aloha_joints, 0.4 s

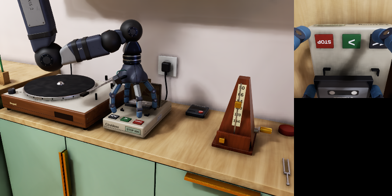R joints -29 1 114 -8 -114 -97, 265 144 88, 4 -4 -100, -70 72 -6, 132, tips 0 -70 148, 65 0 148, 3 77 148, -75 -3 147. Torso joints 449. Base. Camera 678 -626 460, -40 84 -36, 90 43 1
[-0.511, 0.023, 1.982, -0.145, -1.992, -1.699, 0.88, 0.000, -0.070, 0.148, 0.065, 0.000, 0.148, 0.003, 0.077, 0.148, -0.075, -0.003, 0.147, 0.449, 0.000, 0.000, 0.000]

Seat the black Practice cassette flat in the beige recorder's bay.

[-0.557, 0.018, 1.970, -0.153, -1.994, -1.655, 0.78, 0.000, -0.071, 0.148, 0.065, 0.000, 0.148, 0.000, 0.073, 0.149, -0.071, 0.000, 0.148, 0.449, 0.000, 0.000, 0.000]
